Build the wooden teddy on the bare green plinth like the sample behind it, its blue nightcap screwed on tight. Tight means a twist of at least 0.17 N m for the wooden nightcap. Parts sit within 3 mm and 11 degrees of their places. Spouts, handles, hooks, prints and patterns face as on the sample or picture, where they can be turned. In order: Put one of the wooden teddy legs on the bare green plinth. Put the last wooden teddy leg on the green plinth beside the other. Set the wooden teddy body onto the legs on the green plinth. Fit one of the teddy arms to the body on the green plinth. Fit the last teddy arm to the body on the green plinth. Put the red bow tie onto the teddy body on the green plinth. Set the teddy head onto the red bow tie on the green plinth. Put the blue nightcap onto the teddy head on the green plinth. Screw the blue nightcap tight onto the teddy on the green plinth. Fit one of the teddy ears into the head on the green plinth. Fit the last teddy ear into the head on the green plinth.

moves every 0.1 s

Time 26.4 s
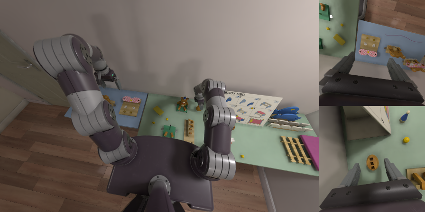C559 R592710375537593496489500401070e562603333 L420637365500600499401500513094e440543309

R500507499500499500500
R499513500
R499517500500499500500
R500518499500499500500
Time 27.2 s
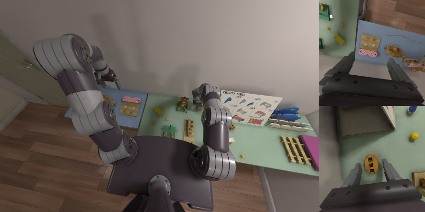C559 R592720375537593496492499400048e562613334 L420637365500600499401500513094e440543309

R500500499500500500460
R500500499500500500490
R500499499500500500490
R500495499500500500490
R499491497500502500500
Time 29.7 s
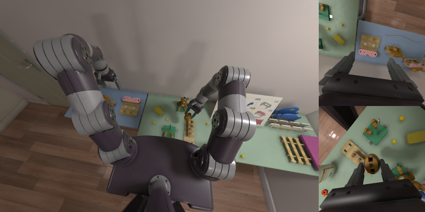C559 R551687338471593477439500579046e561571320 L420637365500600499401500513094e440543309

R467492492500539501500
R468492493500538501500
R469492493500537501464
R477494495500528500500
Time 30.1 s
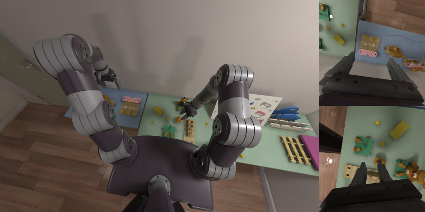C559 R538684335463593496488500599018e555565314 L420637365500600499401500513094e440543309

R489497497500514500500
R498499498500504501500
hold
hold
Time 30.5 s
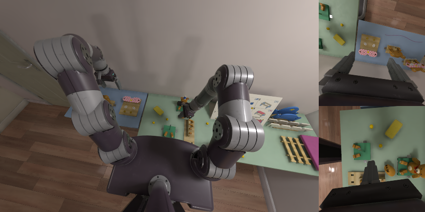C559 R535683335463593500501500600000e554564312 L420637365500600499401500513094e440543309

R500499499
hold
hold
hold
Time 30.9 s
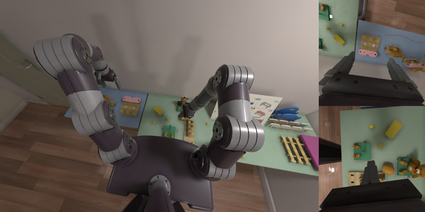C559 R535683335463593500501500600000e554564312 L420637365500600499401500513094e440543309

hold
hold
hold
hold
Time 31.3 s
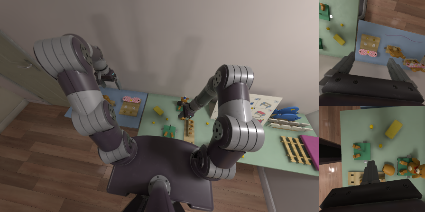C559 R535683335463593500501500600000e554564312 L420637365500600499401500513094e440543309

R501500499
R504502497500499498500
R512509494500495493500
R523518492501488485500
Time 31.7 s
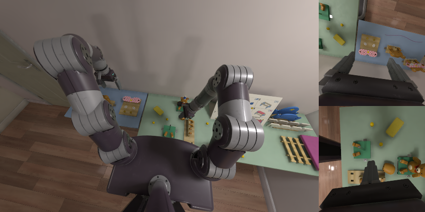C559 R537685334466594499498501600000e554565313 L420637365500600499401500513094e440543309

R533525494503482479500
R536527502507477476500
R532525513512473476500
R520521524517470481500e487518520
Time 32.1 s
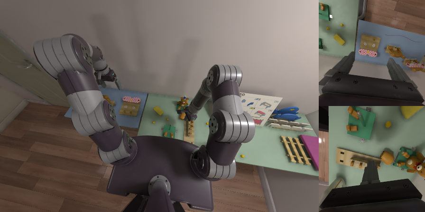C559 R550696335497600502467497594000e551570320 L420637365500600499401500513094e440543309

R504516530519470488500e488518518 Le500501501
R489512529519473494500e489517516
R482508522516478499500e490514513 Le500499502
R483504514511485501500e494510508
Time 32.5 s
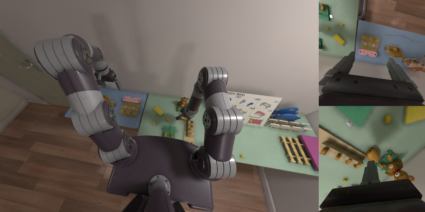C559 R548702346502596527434481572000e547577326 L420638365500600499401500513094e440544309

R490501506505493502500
R497499501502498501500
hold
hold
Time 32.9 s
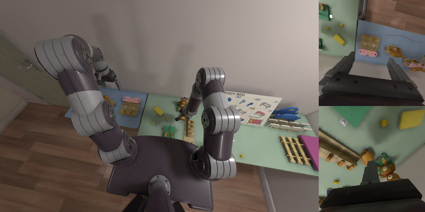C559 R546703348499595532429477567000e546578327 L420638365500600499401500513094e440544309

R501500499501500500540
R502502501503498498540
R503504503506495496540
R505507507510492490531
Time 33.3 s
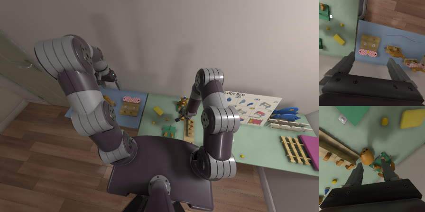C559 R546704349501593536427476564053e545580327 L420638365500600499401500513094e440544309

R507509510513491484500
R510510510512492478500
R511510509510494475500
R510509508508496475500
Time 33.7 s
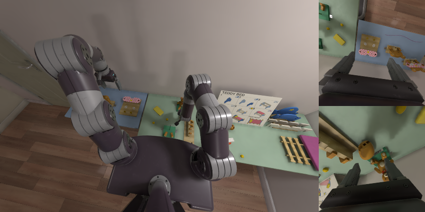C559 R550708354521584551415490552071e537591330 L420638365500600499401500513094e440544309

R509507507506497478500
R507505504504499483500
R505503502503500489500
R503503501
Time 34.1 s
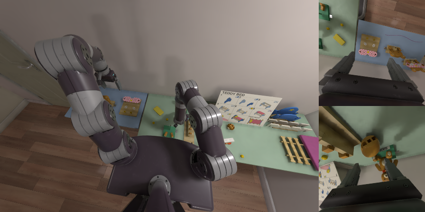C559 R553711356539573556413508549071e528600330 L420638365500600499401500513094e440544309

R501504500
hold
hold
hold
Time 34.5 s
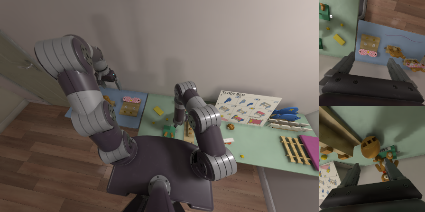C559 R553712356540572557413509549071e527601330 L420638365500600499401500513094e440544309

R500502499500500499500
R500506498499500499500
R501511498
R501515499
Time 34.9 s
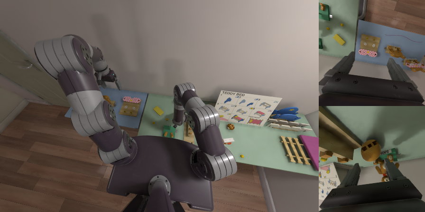C559 R553715356540572556414510549071e527604330 L420638365500600499401500513094e440544310

R501519499500499500500
R500520499
R500518499500500500500
R500514499
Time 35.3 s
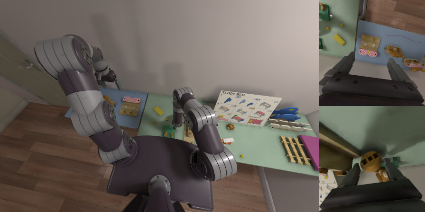C559 R553724356540572556413511549071e527612330 L420638365500600499401500513094e440544309

R501509499
R501505498500500500460
R500502499500500500460
R500500499500500500460
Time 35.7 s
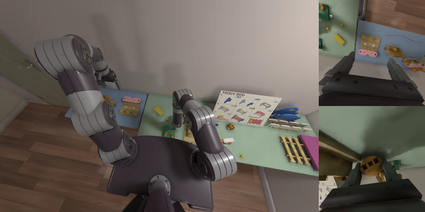C559 R553726356541572556414511549059e526615330 L420638365500600499401500513094e440544310

R501500499500500500490
R501500499500500500490
R501500499500500500490
R501499499
R501496499
R501492500
R500485500
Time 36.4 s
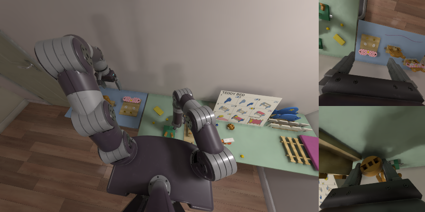C559 R553724356541572556413511549058e526614330 L420638365500600499401500513094e440544309

R500479499
R501475499500500501500
R501474499500500502500
R499477499499500505500
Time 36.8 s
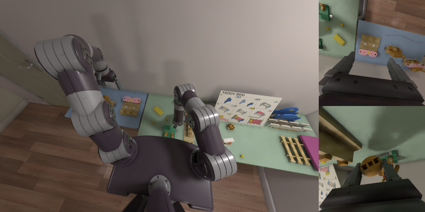C559 R553715356539573556413510549058e527604330 L420638365500600499401500513094e440544309

R498481498498500509500
R496485498497501516500
R495488498496502521500
R494490498494503523500
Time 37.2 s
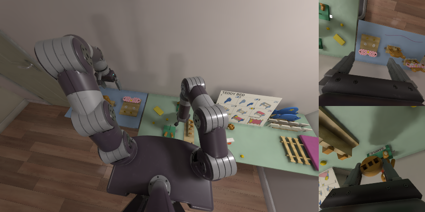C559 R551708355524582552414493550058e536592329 L420638365500600499401500513094e440544309

R494492498494503522500
R496493498495503518500
R498495498497502512500
R499497498498501506500
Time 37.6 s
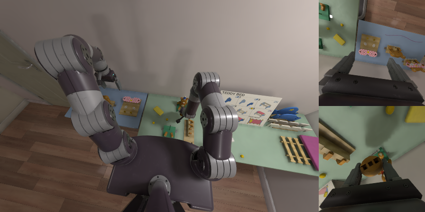C559 R549706355504589546420476555058e546585328 L420638365500600499401500513094e440544309

hold
R500499499
hold
hold
R499501499499501501500
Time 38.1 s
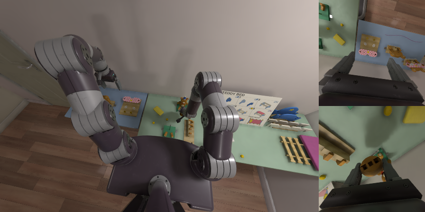C559 R548706355503589545420475555058e546585328 L420638365500600499401500513094e440544309

R497505498494504503500
R493510497488508505500
R491511496484511506500
R490509493481512506500
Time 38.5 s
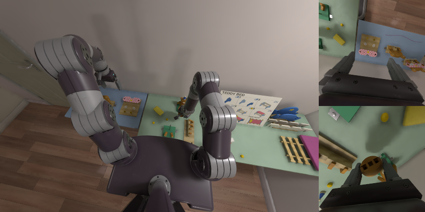C559 R545710353501596527430481569058e545585329 L420638365500600499401500513094e440544309

R491504492481512505500
R493500493483511503500e497502499 Le500501501
R496498495489507501500e498503498
R498498497495503500500
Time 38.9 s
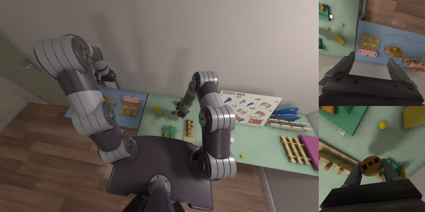C559 R543710351500600507440494580058e544585329 L420637365500600499401500513094e440543309

hold
hold
hold
R500499499500501500500
R499499497497503500500
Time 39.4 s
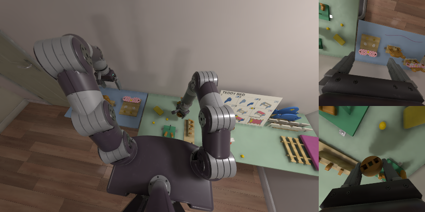C559 R542710351500600506441495580058e543585329 L420637365500600499401500513094e440543309

R497497496491506500500
R496494495487508500500
R497493495488508499500
R499495496493505499500
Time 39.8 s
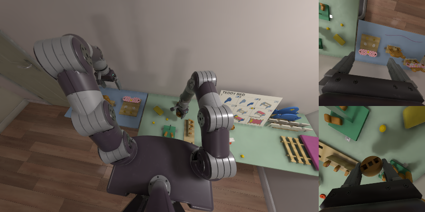C559 R541708350500600491449508586058e542586330 L420637365500600499401500513094e440543309

hold
hold
R500499499500500500500
hold
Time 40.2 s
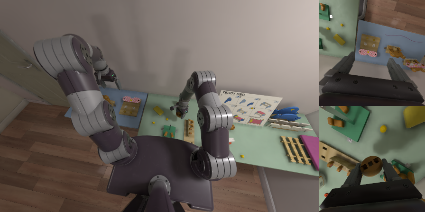C559 R541708349501599489451510586058e542586331 L420637365500600499401500513094e440543309

R500500499499502500500
R499502498497504500500
R498505498495509502500
R495509498496515507500
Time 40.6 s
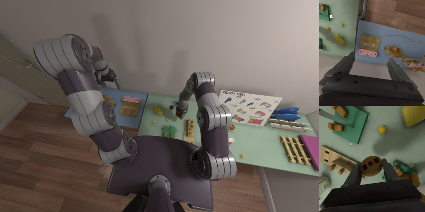C559 R540710349498599484459514590058e542588331 L420637365500600499401500513094e440543309

R492512498500521513500
R490514499504524519500
R490513501507524524500
R490513502508523526500
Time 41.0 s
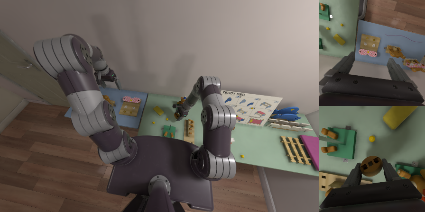C559 R535716349466594494488502599058e551594331 L420637365500600499401500513094e440543309

R491512503507521527500
R491511503505518527500
R493508502504514524500
R495505501502509517500
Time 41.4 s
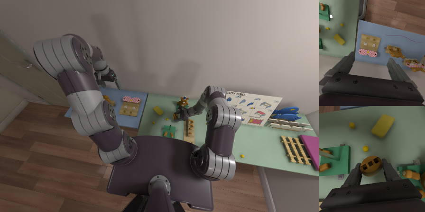C559 R531720351437577511513496599058e563607328 L420637365500600499401500513094e440543309

R498502500501505510500
hold
hold
hold
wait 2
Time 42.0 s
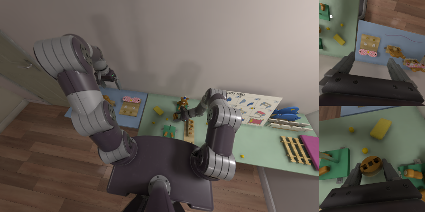C559 R531721351433573513516497599058e566611328 L420637365500600499401500513094e440543309

hold
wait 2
R500501499
R500503499501500499500
R500505499501500498500
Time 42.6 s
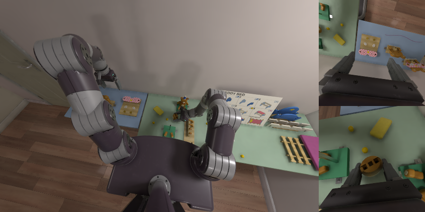C559 R531722351434573514515496599058e566612328 L420637365500600499401500513094e440543309

R501506499501500498500
R501507499
R500506499500500499500
R500504499
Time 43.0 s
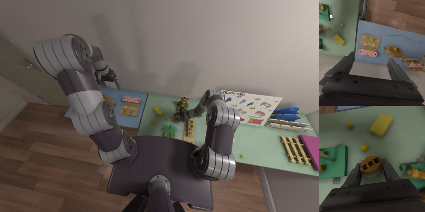C559 R531725351435575514515495599058e565614328 L420637365500600499401500513094e440543309

hold
hold
R501502499500500499526
hold
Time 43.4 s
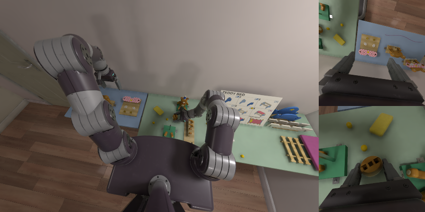C559 R531725351435575514515495599077e565614328 L420637365500600499401500513094e440543309

hold
hold
hold
hold
hold
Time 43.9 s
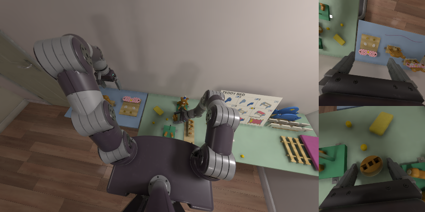C559 R531726351435575514515495599084e565615328 L420637365500600499401500513094e440543309

R500498499500497497500
R501497499499494494500
R502494498498489490500
R503492498497484486500
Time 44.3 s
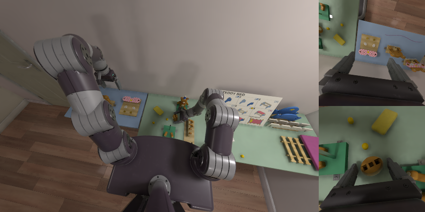C559 R532725350441580507506496600084e562611329 L420637365500600499401500513094e440543309

R503491499498482483500
R504491500499482483500
R504493499499486487500
R503495500500491491500
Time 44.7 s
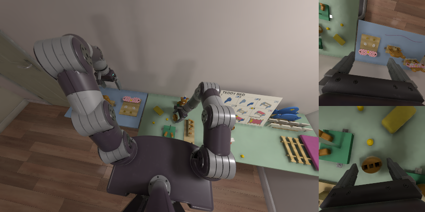C559 R533721350459591493482499598084e555603332 L420637365500600499401500513094e440543309

hold
R501500499
hold
R500500499500500500500
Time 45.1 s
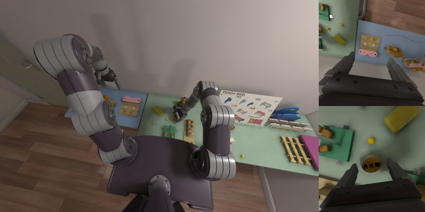C559 R534721350463593492479500598084e553602332 L420637365500600499401500513094e440543309

hold
hold
R501500499
R501502499
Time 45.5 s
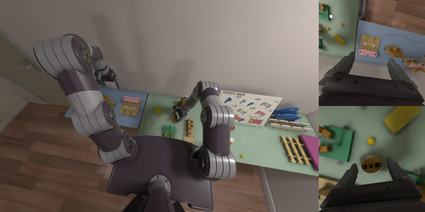C559 R533721350463593492479500598084e553602332 L420637365500600499401500513094e440543309

R501504499
R501506499
R501505499499500499500
R501503499499500499460
